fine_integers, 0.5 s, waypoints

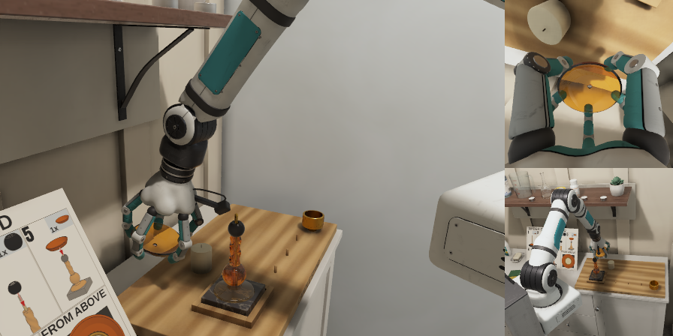R 663 269 115, 28 13 -95, 12 98 17, 86, tips 0 -51 146, 47 -16 146, 29 41 147, -31 41 146, -48 -16 146. Camera -20 587 502, 75 -59 -30, -61 -79 4
66266,26946,11533,2012,28492,2154,8579,0,-5131,14641,4706,-1562,14636,2940,4111,14655,-3055,4064,14625,-4762,-1565,14615

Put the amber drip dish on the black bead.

60443,23334,19925,2208,28286,2188,7120,0,-4867,14620,4472,-1528,14612,2940,3811,14655,-2855,3862,14625,-4537,-1496,14551
